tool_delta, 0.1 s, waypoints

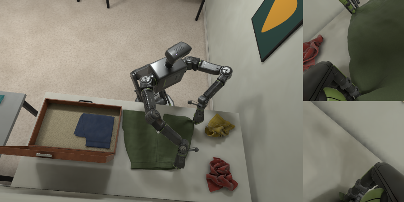R 361 1467 184, -1 100 0, -7 0 -100, 0, tips 13 38 125, 22 50 126, 5 51 125, -13 47 122, -28 49 109. L 509 1455 538, -1 100 0, 8 0 100, 0, tips 14 -36 125, 22 -52 126, 3 -51 126, -12 -47 122, -28 -49 109. Base. Camera 1516, 9 90 44, 99 -10 0

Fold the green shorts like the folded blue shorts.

R498500494500500499501t506539480i496479490m500489494r500501500l500501500 L506500480500500500499t506461480i497522489m501511494r500500500l500499500 B500500500
